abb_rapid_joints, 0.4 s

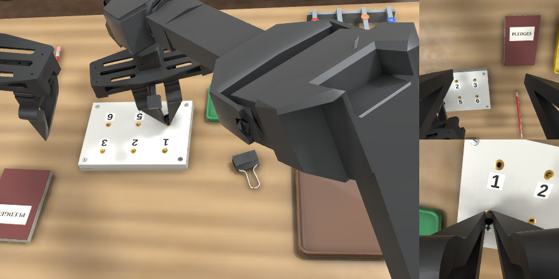R joints 45 34 77 -1 70 24, 414 -124 37, 0 -2 -100, -35 94 -2, 6. L joints 65 39 42 0 100 64, 284 -11 170, 0 0 -100, 2 100 0, 66. Camera -2 -323 592, 55 19 -81, 18 -98 -11
T_ROB_R: MoveAbsJ [44.6,33.6,76.7,-0.7,70.4,24.3], vmax, fine, tool0;
T_ROB_R: g_MoveTo 5.9;
T_ROB_L: MoveAbsJ [65.0,38.9,41.6,0.3,99.5,63.6], vmax, fine, tool0;
T_ROB_L: g_MoveTo 66.0;

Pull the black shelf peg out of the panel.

T_ROB_R: MoveAbsJ [44.6,33.6,75.8,-0.2,71.7,-23.9], vmax, fine, tool0;
T_ROB_R: g_MoveTo 0.0;
